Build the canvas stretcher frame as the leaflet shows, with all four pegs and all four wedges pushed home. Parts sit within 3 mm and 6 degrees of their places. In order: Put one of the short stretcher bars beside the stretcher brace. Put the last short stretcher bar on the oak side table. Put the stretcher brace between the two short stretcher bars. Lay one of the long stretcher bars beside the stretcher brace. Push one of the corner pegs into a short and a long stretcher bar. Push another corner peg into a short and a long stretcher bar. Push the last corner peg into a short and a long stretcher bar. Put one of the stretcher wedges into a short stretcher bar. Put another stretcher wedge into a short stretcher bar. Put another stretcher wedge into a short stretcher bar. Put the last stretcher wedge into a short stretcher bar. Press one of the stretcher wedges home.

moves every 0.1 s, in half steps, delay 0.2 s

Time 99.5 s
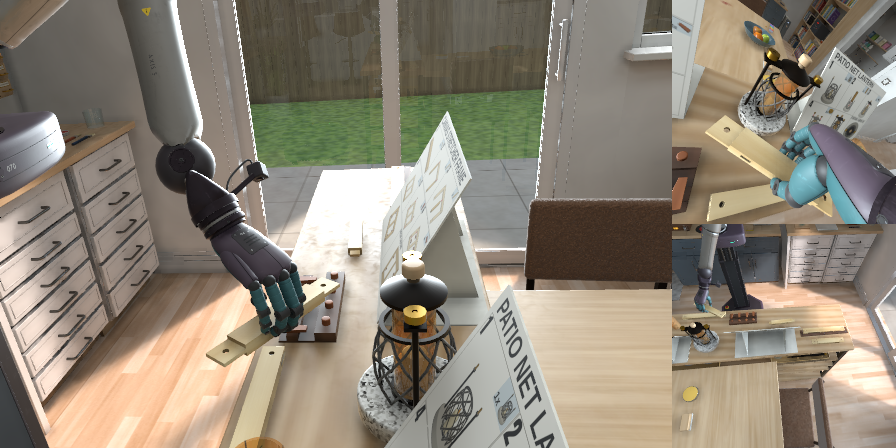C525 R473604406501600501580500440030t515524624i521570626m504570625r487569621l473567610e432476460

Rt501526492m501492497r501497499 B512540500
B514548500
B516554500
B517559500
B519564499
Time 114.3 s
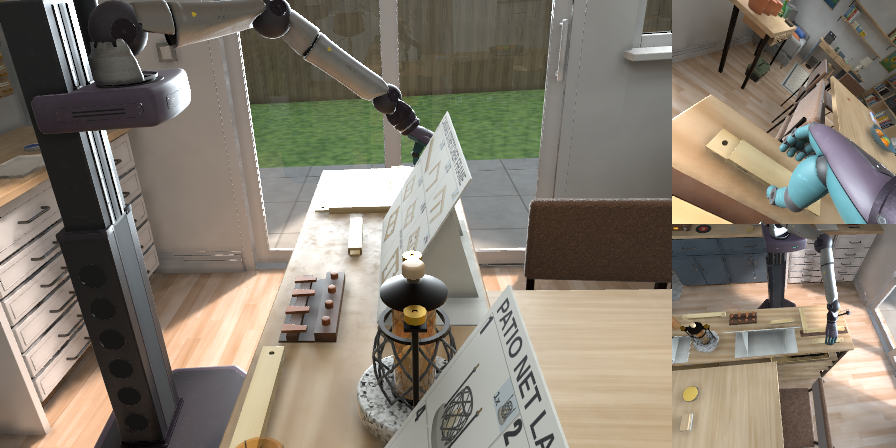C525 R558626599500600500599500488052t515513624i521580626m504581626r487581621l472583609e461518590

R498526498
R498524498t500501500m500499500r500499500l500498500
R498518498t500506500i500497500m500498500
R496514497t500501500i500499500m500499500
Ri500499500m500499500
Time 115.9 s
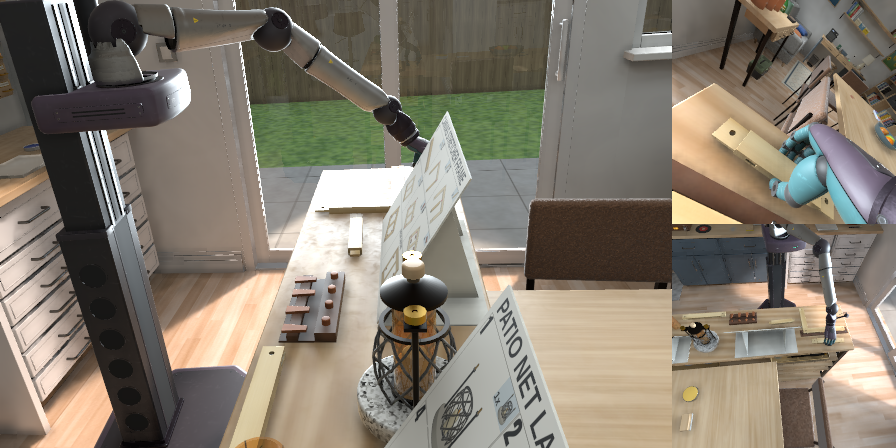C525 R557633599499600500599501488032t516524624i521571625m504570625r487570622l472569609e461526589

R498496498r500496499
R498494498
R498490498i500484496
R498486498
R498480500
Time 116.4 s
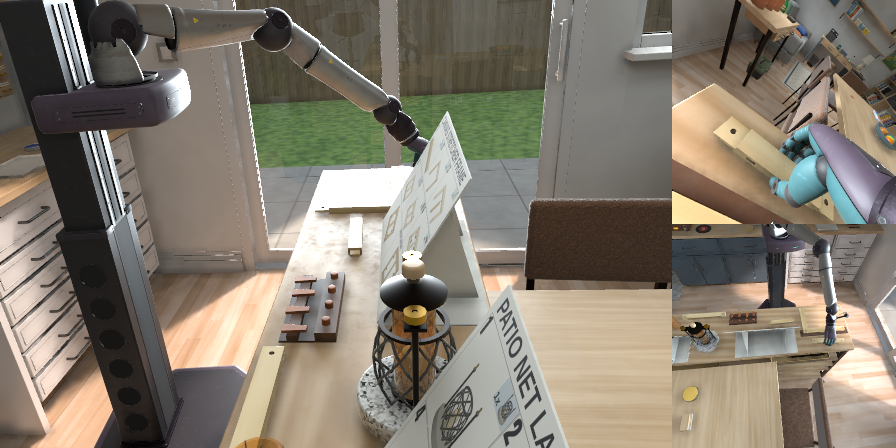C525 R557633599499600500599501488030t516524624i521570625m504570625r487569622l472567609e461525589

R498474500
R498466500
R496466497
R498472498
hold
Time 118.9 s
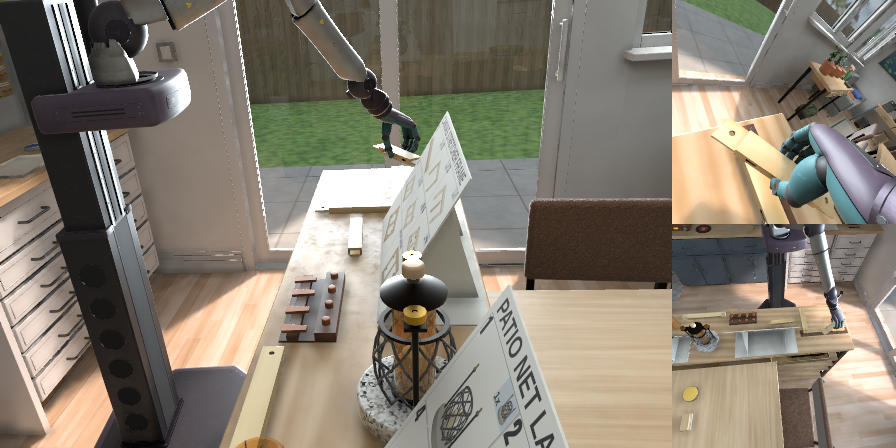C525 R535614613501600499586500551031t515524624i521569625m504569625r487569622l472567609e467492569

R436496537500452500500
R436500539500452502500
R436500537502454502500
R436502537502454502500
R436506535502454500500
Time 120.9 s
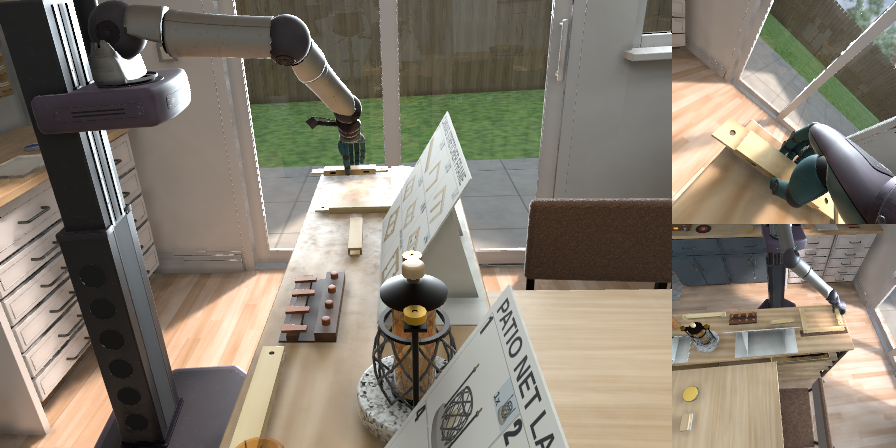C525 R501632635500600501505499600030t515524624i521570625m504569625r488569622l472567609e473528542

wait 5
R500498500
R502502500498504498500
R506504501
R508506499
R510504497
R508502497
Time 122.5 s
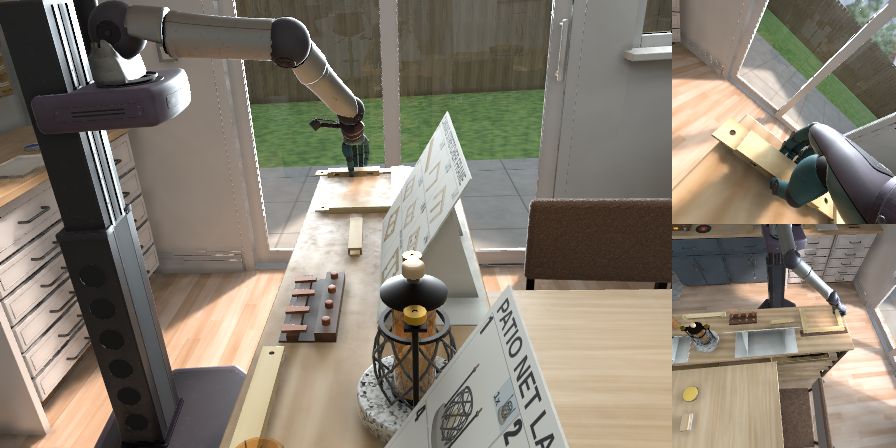C525 R504633635501600500506500600030t515524624i521570625m504569625r488569622l472567609e473529544

R503498492
R505496493
R507496495
R511498496
R512498498t502526491m499492497r500495498
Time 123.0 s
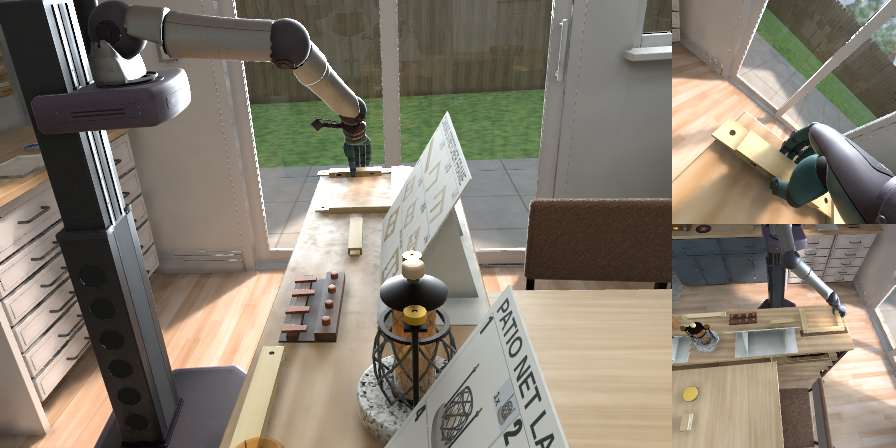C525 R505633634501600500506500600030t515524624i521570625m504570625r488569622l472567609e473529543

R512498498
R512496498
R512498498
R512498498
R514498498
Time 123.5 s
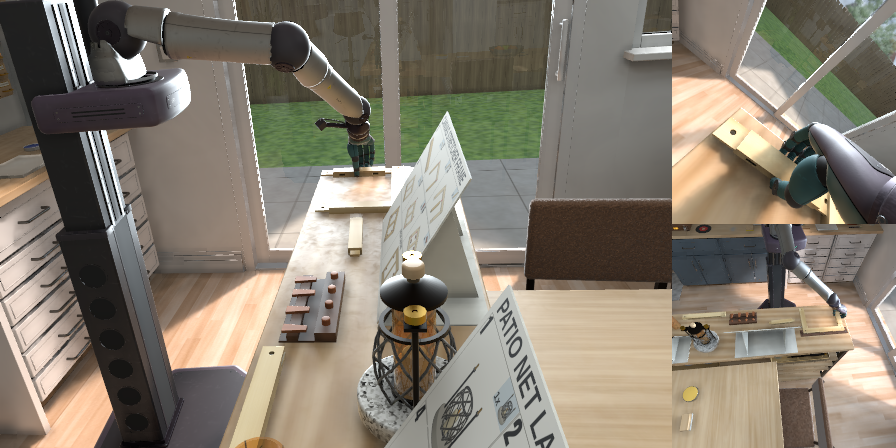C525 R508633634501600500506500600030t515524624i521570625m503569625r487569621l472567609e473531543

R512498498
R512498498
R513496496
R513496496
R513496496
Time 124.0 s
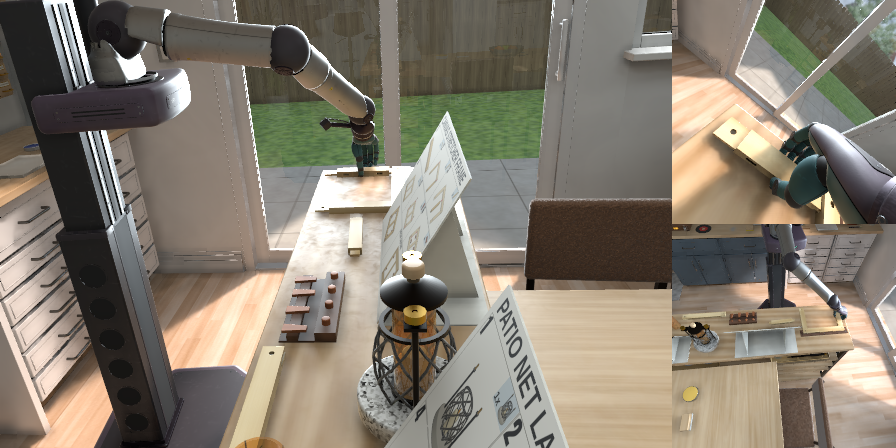C525 R511633634501600500506500600030t516524624i521570625m503569625r487569621l472567609e472533544

hold
R502498498t500526492m501493498r500496499
hold
hold
hold
hold
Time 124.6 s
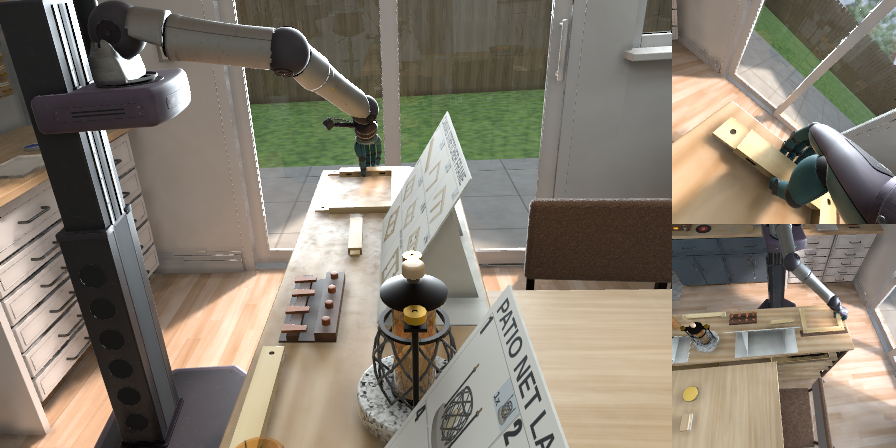C525 R513633634501600500506500600031t516524624i521570625m504569625r487568621l472567609e472534544

R501498496498500500500
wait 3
R501496496t499514497i500493499m500496499r500498499
Rt500499500i500499500m500499500r500499500
Rt500498500i500502500m500502500r500502500l500502500
Rt500496500i500504500m500504500r500504500l500505500
Rt500491500i500511500m500511500r500507500l500513500
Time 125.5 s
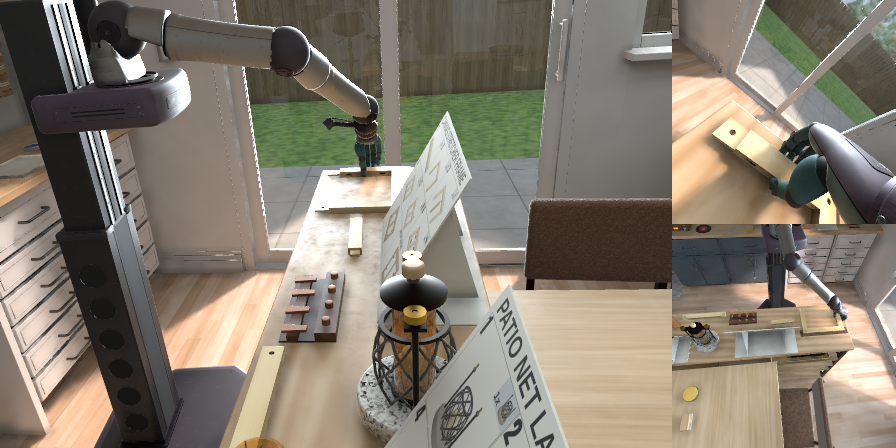C525 R513633634501600499506501600032t516523624i521570626m504570625r487569621l472567609e472533545

Rt499490500r500510500l501511500
Rt499494500i500506500m500506500l501509500
Rl500505500
hold
Rt500501500
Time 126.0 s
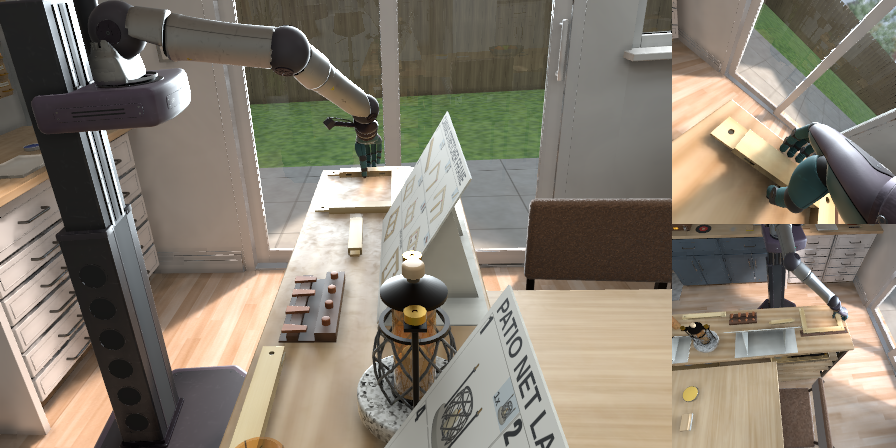C525 R513633633501600499506501600053t515513624i521581626m504580625r487579621l473580609e472533545

R496496499
hold
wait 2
R498494498
R498490498
R498482498
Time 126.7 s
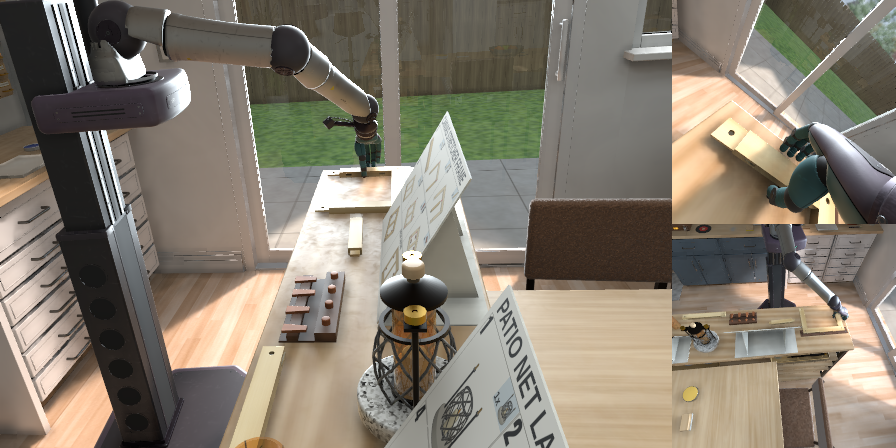C525 R513633634501600499506501600052t515513624i521581626m504580625r487580621l472583609e472533545

R498476498
R498468498
R498460498r500498500l500497500
R499446492500504500500t500508500i500496500m500498500
R497438481500512500500t500503500m500497500
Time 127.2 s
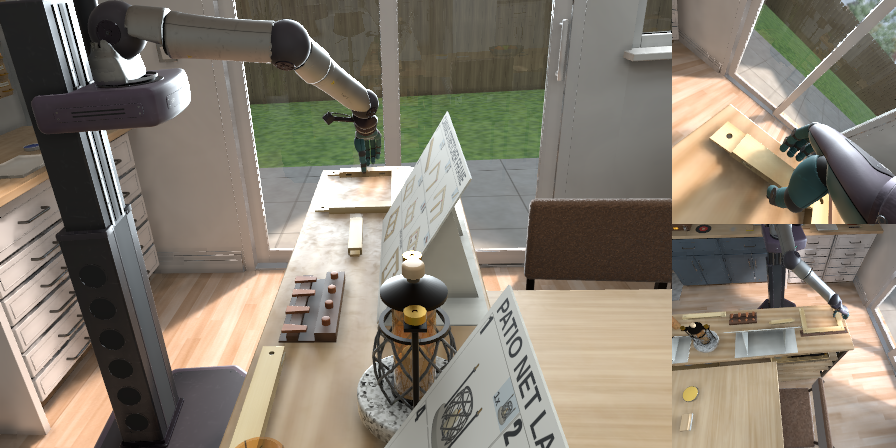C525 R513629633501600499506501600052t515513624i521581626m504580625r487580621l472583609e473530544

R498438459502524500500t501511499i500494499m500496499
R493446434502534500500t500498500i500499500m500499500
R493458412502542500500
R489466395500546500500
R488474387500548500500t500498500
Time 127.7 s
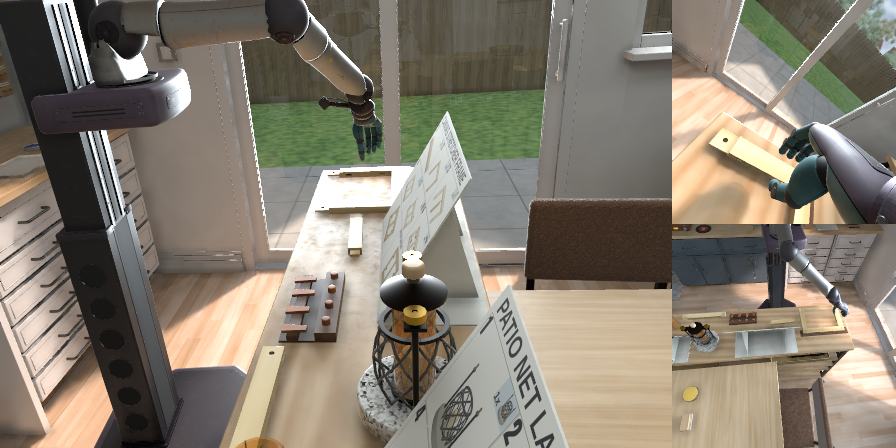C525 R513617627501600500520500598042t515520624i521576625m504577625r487578621l472580609e474516538

R487478381500550500500
R486484377500550500500
R484486372500550502500
R484490372500548502500
R484490372500548500500
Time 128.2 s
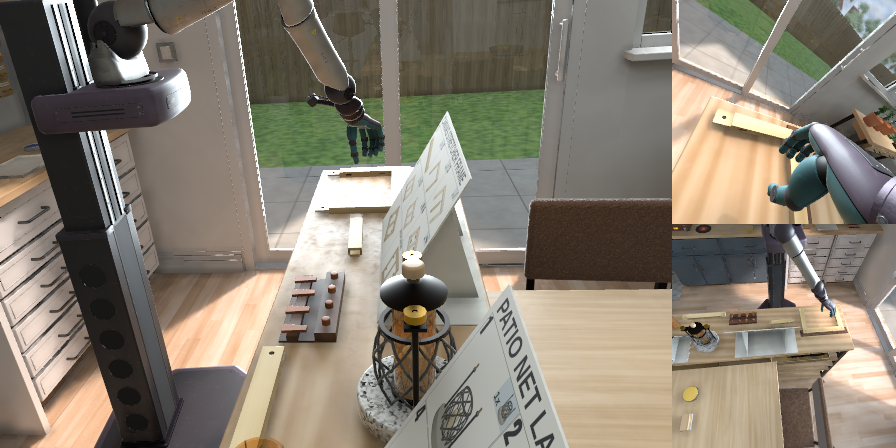C525 R510613603501600500553500585046t515516624i521577626m504578625r487578621l472580609e470493533

R484494372500548500500
R484494372500548500500
R484498372500548500500
R484498372498548500500
R484502372498548500500
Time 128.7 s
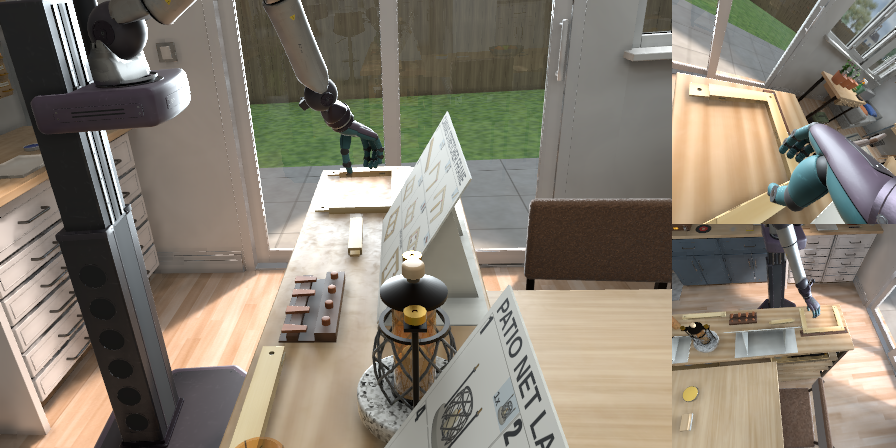C525 R508611577500600500579500562046t515516624i521577626m504578625r487578621l472580609e464480530

R484504372500548500500
R486508375500548500500
R486512377500548500500
R487520383500548500500
R488530389500548500500
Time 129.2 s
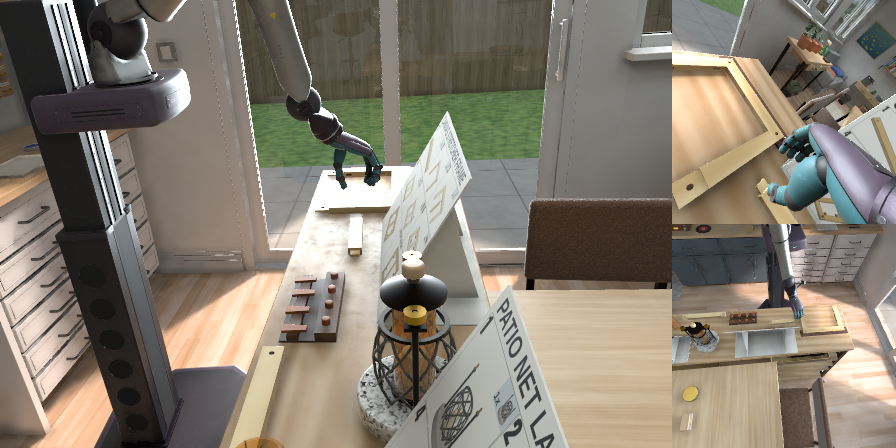C525 R505612551500600500595499531046t515516624i521577626m504578625r487578621l472580609e461476524

R492542402500546500500
R495550421500540500500
R496554447500528500500
R496550469498516500500
R498534486
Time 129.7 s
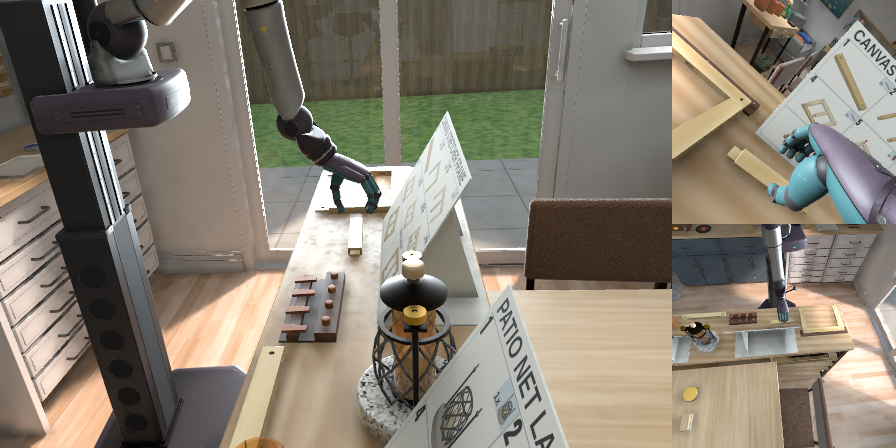C525 R503620530500600501600500499046t515516624i521577626m504578625r487578621l472580609e462481518

hold
hold
R498500500
hold
hold
hold
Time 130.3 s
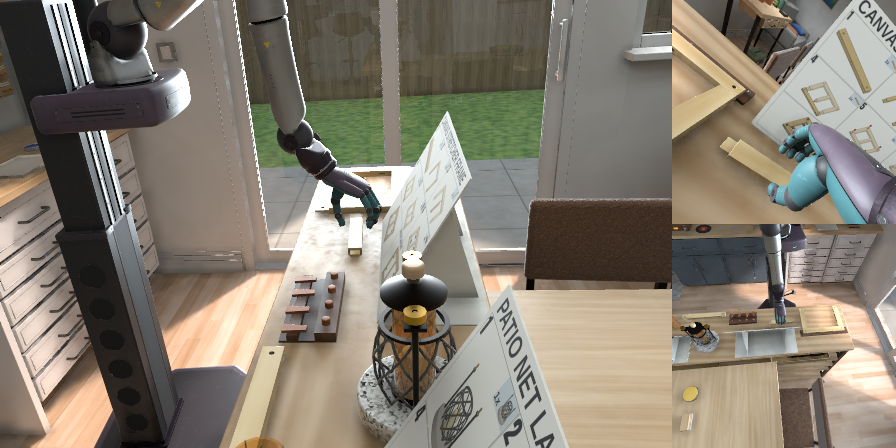C525 R503626527500600500600500494046t515516624i521577626m504578625r487578621l472580609e464487518

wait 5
R497506504
R497514506500500502500
R497524506
R498528502
R498528500
R500524500t500501500i500499500r500498500l500498500
R498520500t500505500i500497500m500498500
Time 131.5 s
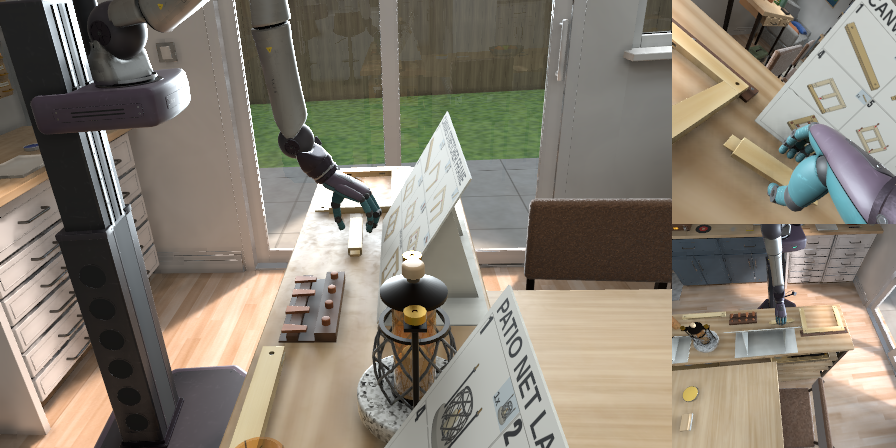C525 R503629528499600500600501494046t515516624i521577626m504578625r487578621l472580609e466490518

R500514500t500501500i500499500m500499500
R498508500m500498500
hold
hold
Rt500505500i500493500m500494500r500494500l500494500
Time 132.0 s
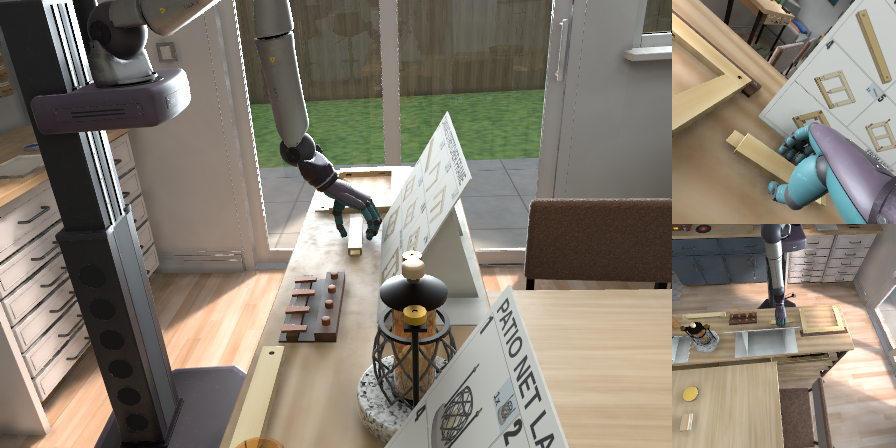C525 R503633528499600500600501494043t515518624i521575626m504576625r487577621l472578609e467494518

Rt500512500i500487500m500488500r500488500l500488500
Rm500488500r500488500l500488500
Rt500509500m500494500r500495500l500495500
Rt500504499i500496499m500499499r501496500l500494500
Rt501516495i499491497m501497498r501499500
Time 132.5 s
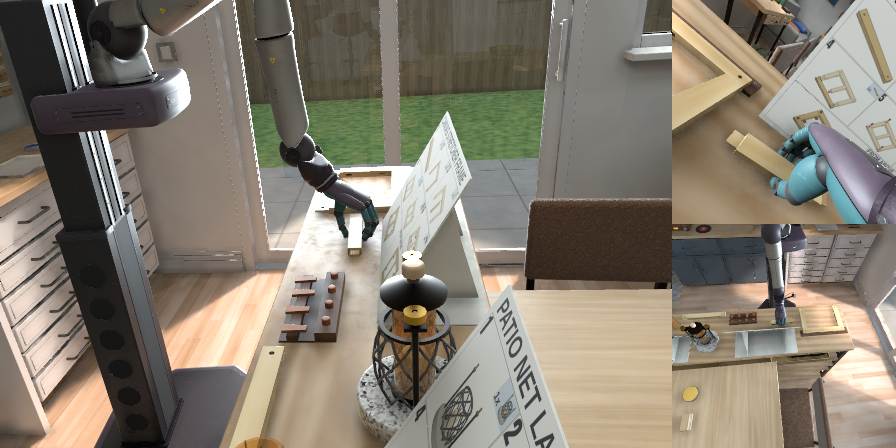C525 R503633528499600500600500494027t515524625i521566626m504566626r487566622l472567609e467494518

Rt503526491i499486495m501494497r501497499
Rt503529490i499485495m500493497r500496499
Ri500483494m500491497r500496499l500498500
Ri500482494
hold
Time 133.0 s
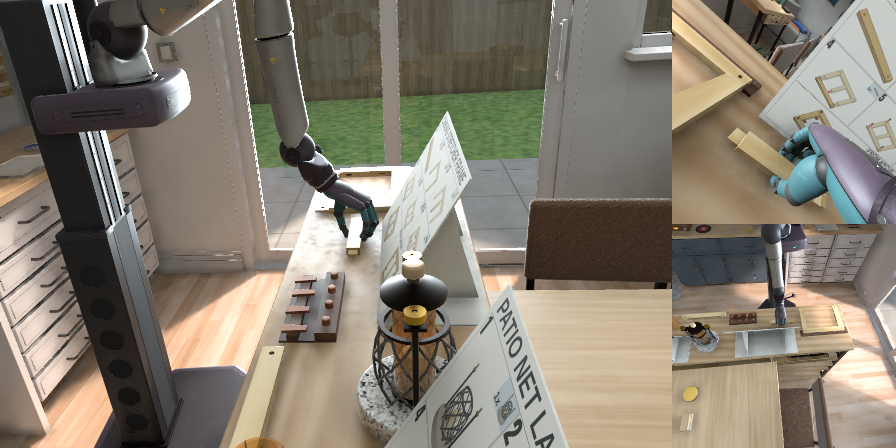C525 R503633528499600500600501494025t516526624i521566626m504566625r488565622l472562609e467494518

R498496500t501528490
hold
R498492500
R498488500
R498480500t501527491i499483495m500492498
R498474500
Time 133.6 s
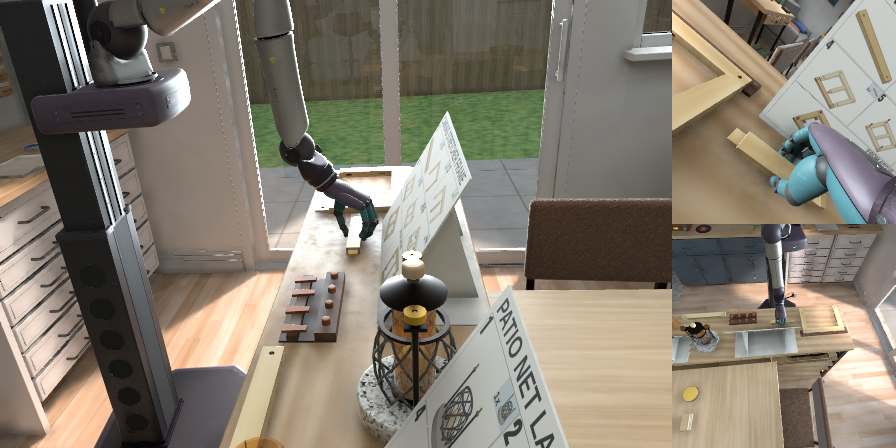C525 R503633528499600500600501494024t516526624i522565626m504565625r487565622l472560609e467494518

R498468500
R498466500t500525492i499484495m501493497
R498476500t500523493i499485495
R500486500t500521493i499486495m500494497
Rt500521494i499486496m500494498r500497499
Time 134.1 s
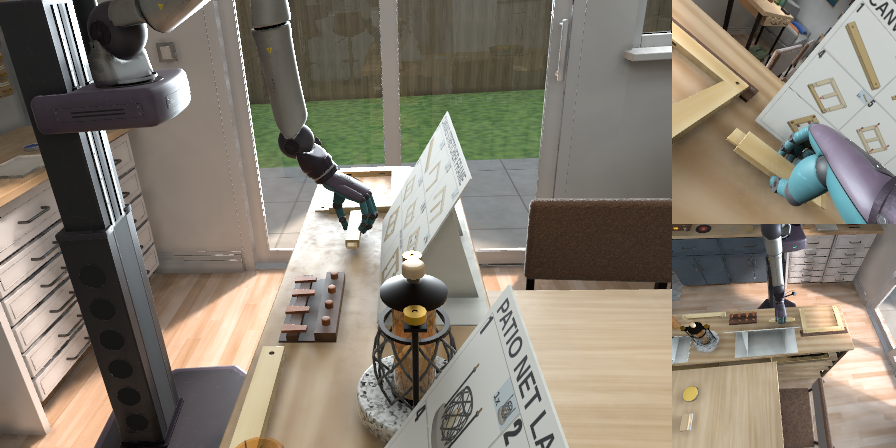C525 R503628528499600500600501494024t516526624i522565626m504565626r487565622l472560609e465489519

Ri499487496
R498498500t500525492i499485496
Rt500526491i499485495m500493497
R498488502502502500500
R497472506502506500500t500525492
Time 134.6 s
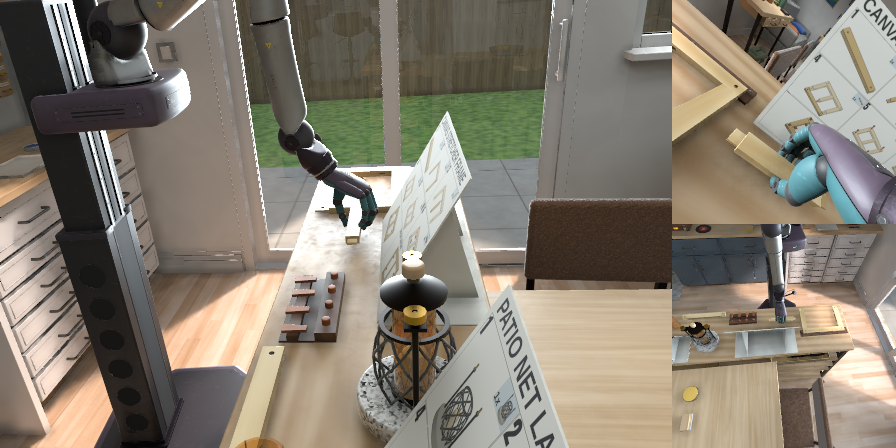C525 R503626528499600500600501494025t516526624i521565626m504565626r487565622l472560609e465488519

R498458512500514498500
R497452522500524498500t501526491i500484495
R497456536500534500500
R497462550500542500500
R497468562500546500500
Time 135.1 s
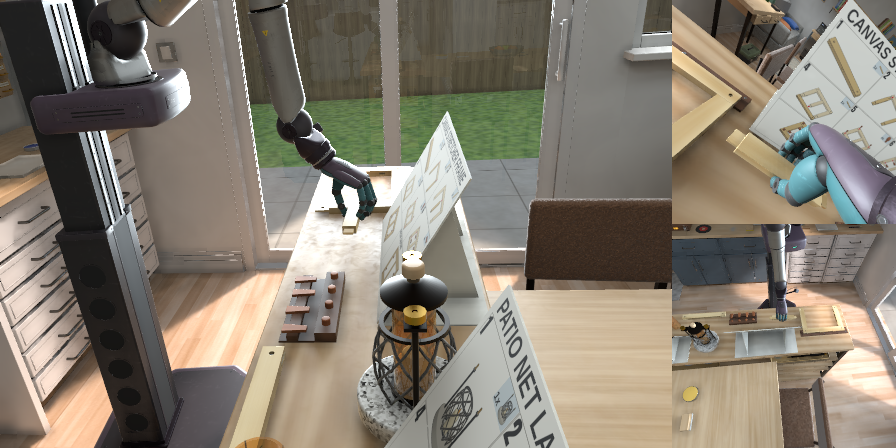C525 R503620530500600501599500485025t515526624i521565626m504565625r487565622l472560609e464482523

R498474570498548500500
R497478574498548500500t501525492i499485495
R499482579498548500500
R498486581500548500500
R498488583500548500500
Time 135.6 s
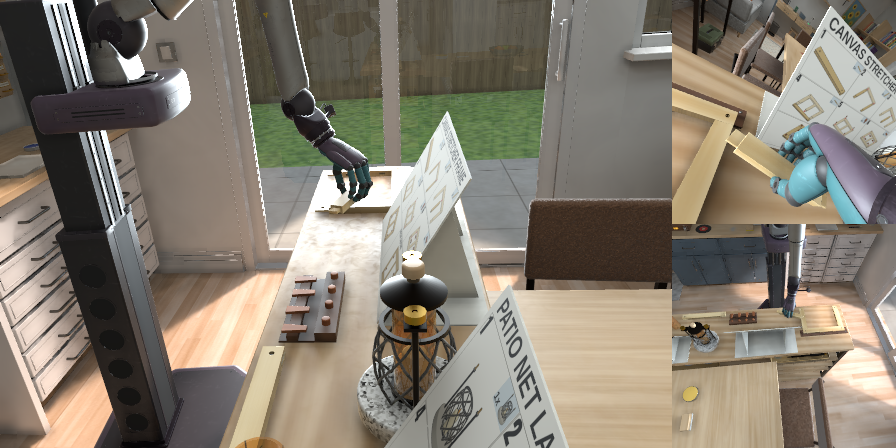C525 R503614543500600500589500454025t515526624i522565626m504565625r487565622l472560609e464476548

R500490583500548500500e474504595
R500490585500546500500
R498492583500548502500
R496494582502548502500t500524492m501494498
R496494582502548502500
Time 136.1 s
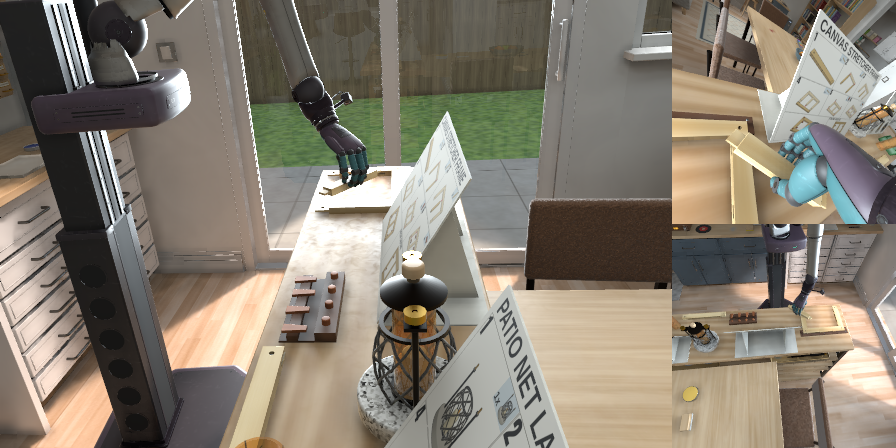C525 R503612561501600500568500427025t515526624i522565626m504565625r487565622l472560609e459476572

R496496582502548500500
R498496583500548500500
R498500581500548500500
R498502581500548502500
R499506579502548502500
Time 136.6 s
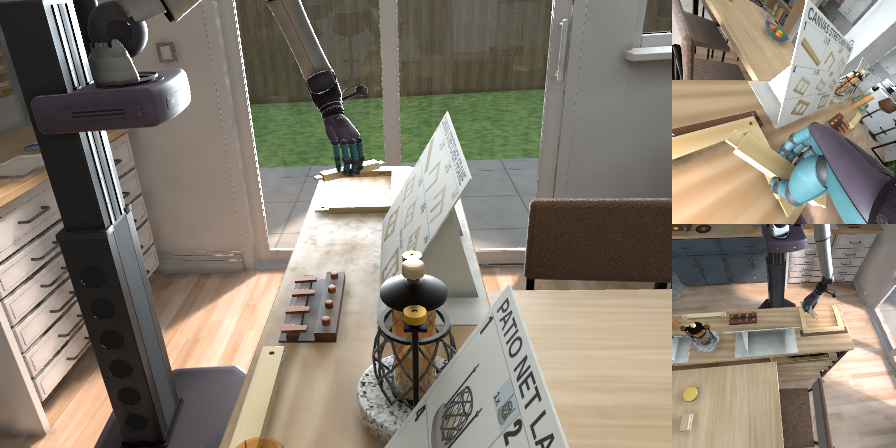C525 R503611578501600500539500408025t515526624i522565626m504565625r487565622l472560609e459480576

R499512577502548500500
R499520573502548500500
R498530566500546500500e506580539
R498542556500546500500
R497556546500542500500
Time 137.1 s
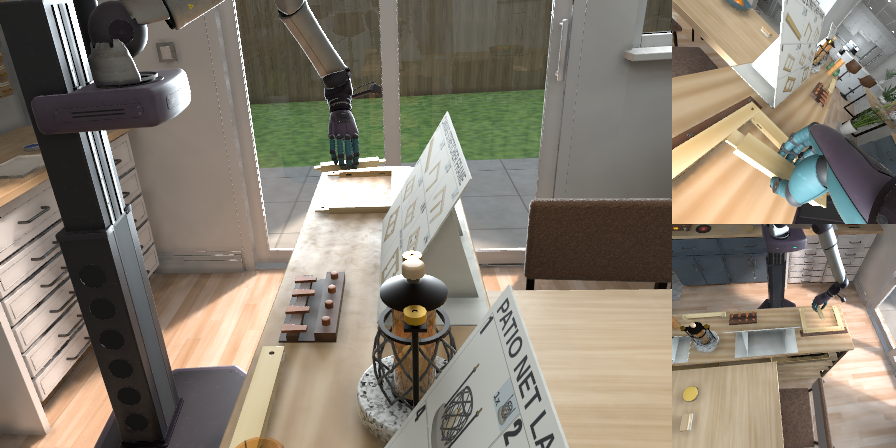C525 R504614595500600501505501400025t515526624i522565626m504565625r487565622l472560609e462491581

R497568532500538500500
R499570520502526498500
R499564510502514498500
R497548504
hold
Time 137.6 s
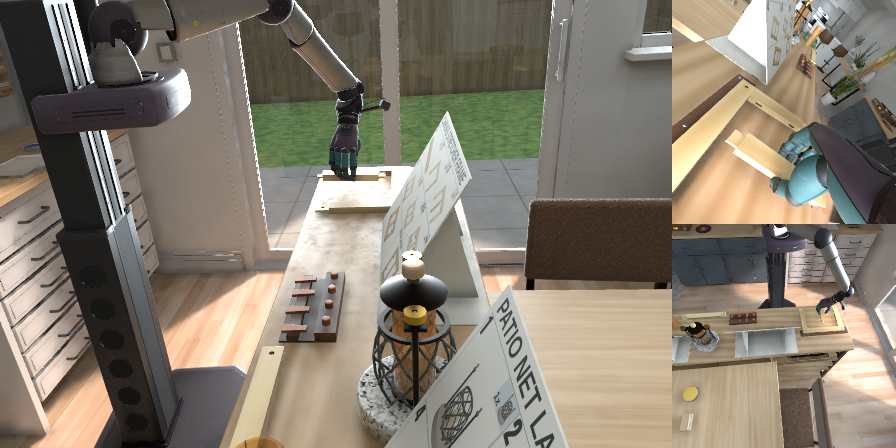C525 R504627603500600500478500402025t515526624i522565626m504565625r487565622l472560609e463510587

R498510500
hold
hold
hold
Rt501525492m500494498r501496499
hold
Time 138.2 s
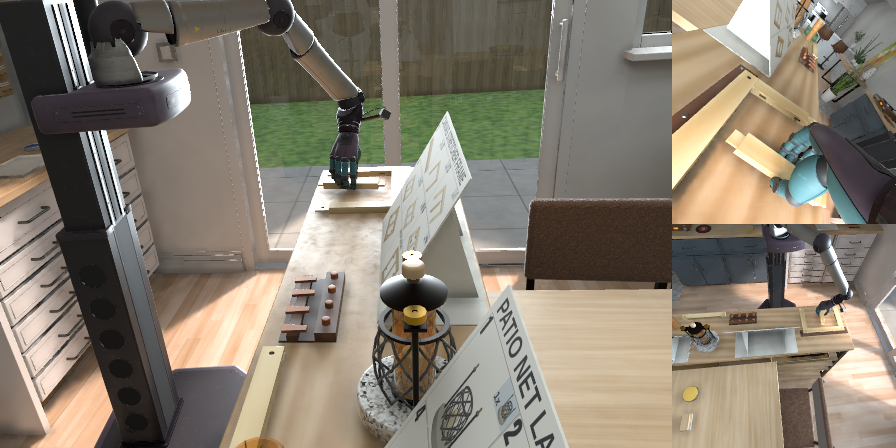C525 R504632604500600501477501403025t515526624i522565626m504565625r488565622l472560609e463517588

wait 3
R498498498
R503500496498502502500
R507504495496504501500
R509506495493506503500t502524492i499486495
R509506495493506503500
R509506495
R509506495t501526492i499485495
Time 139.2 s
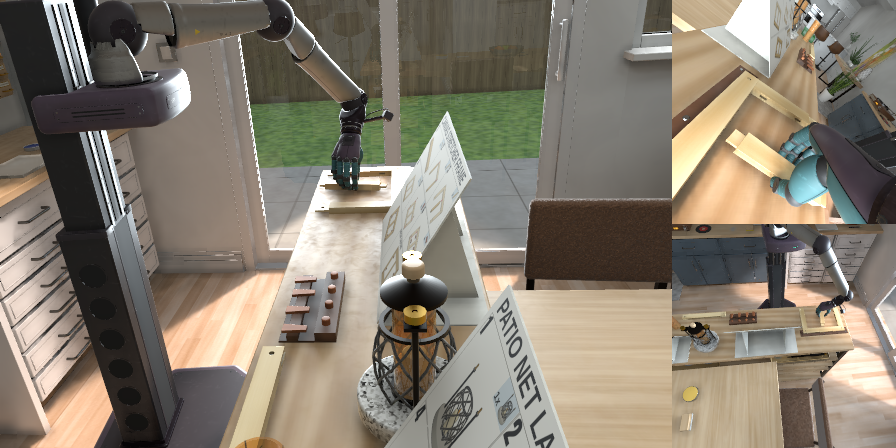C525 R505632603499600498475498403025t515526624i521565626m504565625r488565622l472560609e462520588

R508504497498500500500t501527491i499484495m500493498
R508502499
R508500501
R508498503r500496498
R506500503t501526491
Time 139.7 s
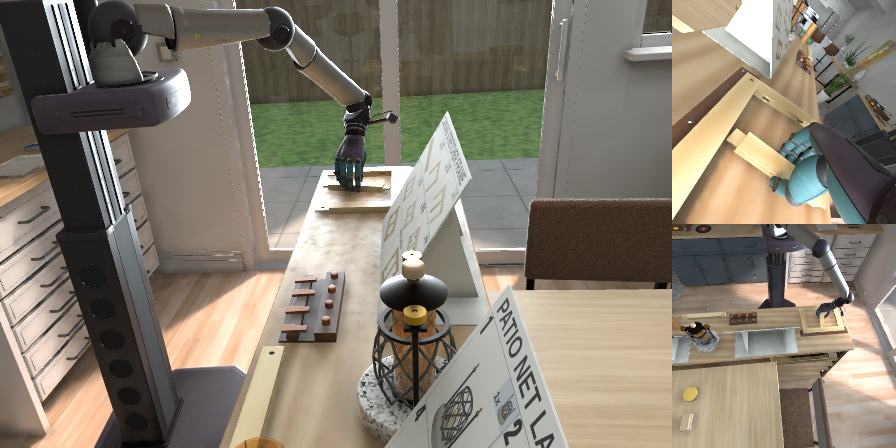C525 R507633603498600496474496404025t516526624i521565626m504565626r488565622l472560609e462525588

R506498503
R503498496500494498500
R503498492500490498500t501525492r500497499
R502498486500486500500
R505498482500484500500
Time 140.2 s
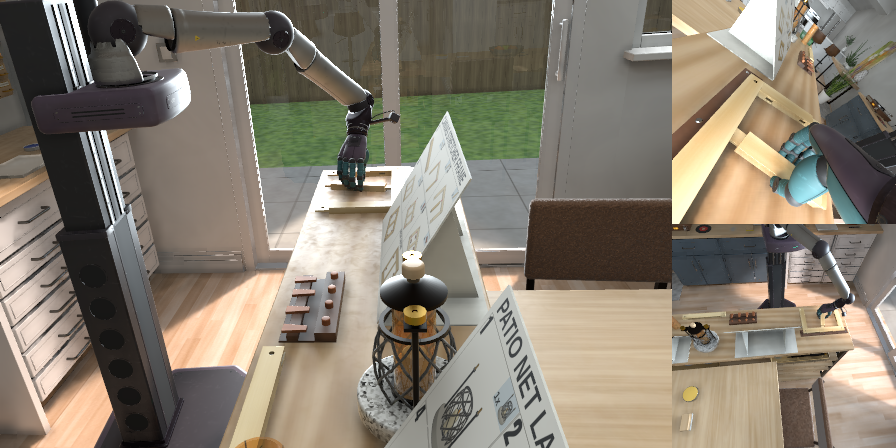C525 R508633604498600496475496403024t516526624i521566626m504565626r488565621l472560609e461527589

R507498481500484500500
R511496481500484498500
R498498500500502500500
hold
hold
